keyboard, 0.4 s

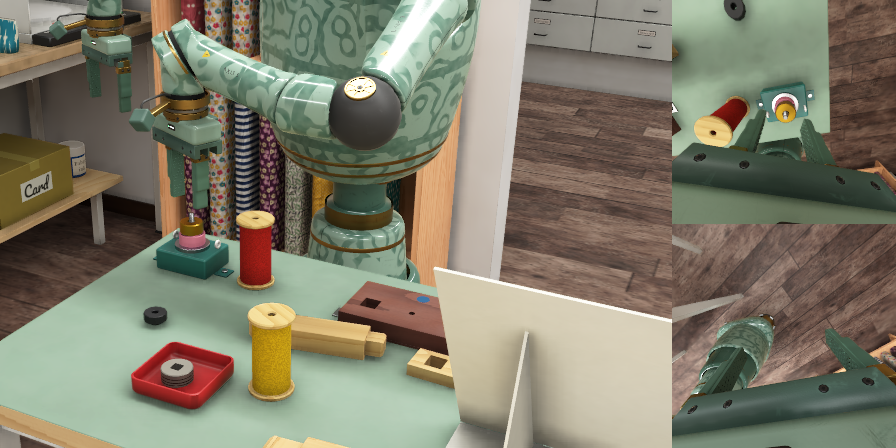R -408 493 1686, 0 100 0, -63 0 77, 110. L -200 511 1263, 0 100 0, -66 0 75, 49. Base. Camera 1432, 1 40 92, 100 -3 0

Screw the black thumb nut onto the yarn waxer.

L> a7 f3 s50 q15
